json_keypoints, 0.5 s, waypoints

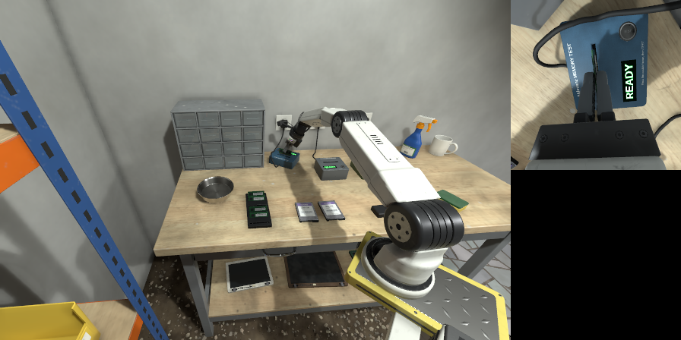R 664 -411 81, 43 7 -90, 17 -98 0, 3. Camera 167 412 586, 54 -64 -55, -76 -65 0
{"arm": {"points": [612.2, -420.2, 189.3, 661.6, -400.2, 81.2, 665.6, -422.4, 81.2]}}

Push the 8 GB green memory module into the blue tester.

{"arm": {"points": [617.5, -420.0, 171.2, 667.8, -400.1, 63.6, 671.5, -420.0, 63.5]}}
